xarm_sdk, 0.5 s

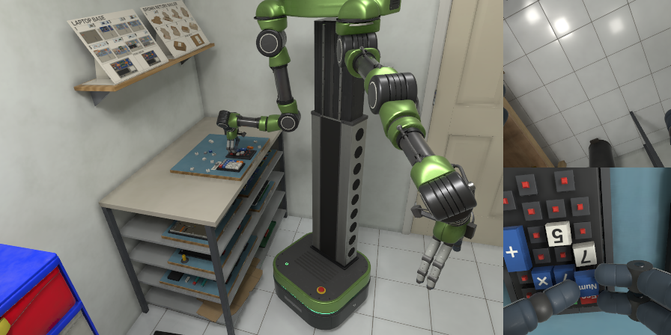R 183 -483 54, 0 0 -100, 87 50 0, 11, tips 0 -14 129, 12 14 131, -12 14 131. L 468 760 295, 0 0 -100, -100 0 0, 126, tips 0 75 145, 12 -74 147, -12 -74 147. Base. Camera 1117 954 906, -51 -70 -49, -77 63 -10
right.set_servo_cartesian([182.8, -482.8, 54.2, 180.0, 0.1, 120.0])
right.set_gripper_position(74)
right.move_thumb(0.0, -14.0, 129.1)
right.move_index(11.5, 14.1, 130.6)
right.move_middle(-11.5, 14.2, 130.8)
left.set_servo_cartesian([468.0, 759.7, 294.9, 179.7, -0.3, -89.9])
left.set_gripper_position(850)
left.move_thumb(0.0, 75.2, 145.4)
left.move_index(11.5, -74.1, 146.5)
left.move_middle(-11.5, -74.1, 146.5)
base.move(0.0, 0.0, 0.0)

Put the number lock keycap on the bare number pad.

right.set_servo_cartesian([182.7, -484.0, 46.8, 180.0, 0.0, 118.8])
right.set_gripper_position(0)
right.move_thumb(0.0, -12.1, 128.5)
right.move_index(11.5, 11.9, 129.6)
right.move_middle(-11.5, 11.3, 129.0)
left.set_servo_cartesian([467.8, 760.0, 294.8, 179.7, -0.3, -89.9])
